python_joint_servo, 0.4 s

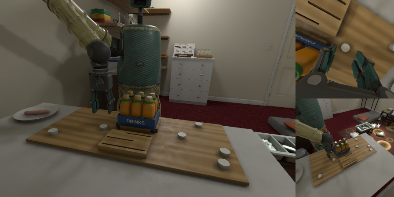R joints 126 28 36 103 -60 -54 57, 749 -169 118, 0 0 -100, -13 -99 0, 54. Torso joints 559. Camera 1374 -23 373, -95 7 -32, 7 100 3
arm.servo_j([2.199, 0.495, 0.633, 1.794, -1.056, -0.942, 0.991])
arm.gripper.move(0.054)
torso.move(0.559)

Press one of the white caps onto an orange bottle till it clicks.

arm.servo_j([2.147, 0.475, 0.605, 1.788, -1.094, -0.877, 1.014])
